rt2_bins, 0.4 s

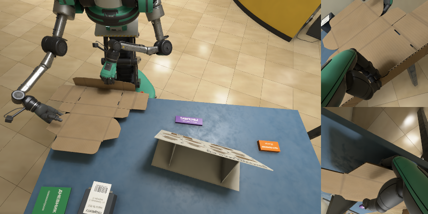R 691 -212 853, 37 93 0, 0 0 -100, 60, tips 15 9 124, 21 84 125, 4 84 125, -13 85 122, -28 87 109. L 414 -37 838, -3 -15 -99, -95 30 -1, 0, tips 15 -34 123, 21 -47 124, 4 -46 125, -11 -43 119, -28 -49 109. Base. Camera 1080 217 1631, -52 6 -85, 5 100 4

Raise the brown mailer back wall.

0 128 128 128 128 128 128 96 128 128 128 128 128 128 128 128 128 128 128 128 129 128 128 118 130 124 124 99 129 255 126 136 133 129 123 131 128 126 129 128 127 128 128 128 128 128 128 128
